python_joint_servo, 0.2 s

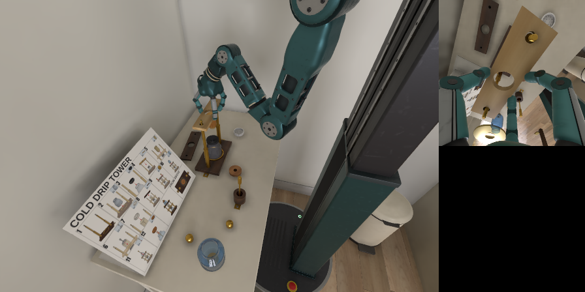R joints 25 3 132 17 -97 160, 395 -112 994, 2 -1 -100, -100 -4 -2, 63, tips 0 -51 152, 30 17 151, -30 17 150. Torso joints 768. Base. Camera 94 513 1474, 30 -65 -70, -93 -36 -7
arm.servo_j([0.437, 0.057, 2.297, 0.300, -1.687, 2.799])
arm.gripper.move(0.063)
arm.move_thumb(0.000, -0.051, 0.152)
arm.move_index(0.030, 0.017, 0.151)
arm.move_middle(-0.030, 0.017, 0.150)
torso.move(0.768)
base.move(0.000, 0.000, 0.000)

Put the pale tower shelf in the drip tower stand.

arm.servo_j([0.437, 0.046, 2.286, 0.299, -1.665, 2.792])
arm.gripper.move(0.048)
arm.move_thumb(0.000, -0.029, 0.148)
arm.move_index(0.017, 0.009, 0.146)
arm.move_middle(-0.017, 0.009, 0.146)
